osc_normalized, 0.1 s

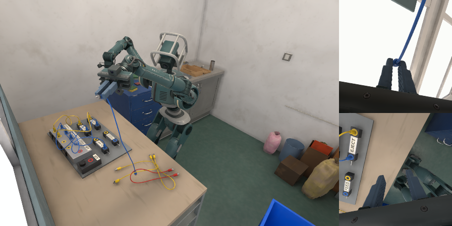R 363 -260 264, 2 1 -100, -78 -62 -2, 40. L 705 405 558, 82 54 -18, -55 83 1, 12. Base. Camera 908 906 817, -61 -60 -52, -73 67 8

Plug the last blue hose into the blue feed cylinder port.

[0.000, 0.000, 0.000, 0.000, 0.000, 0.000, 0.27, 0.002, 0.007, 0.007, 0.000, 0.000, 0.000, 1.00, 0.000, 0.000, 0.000]
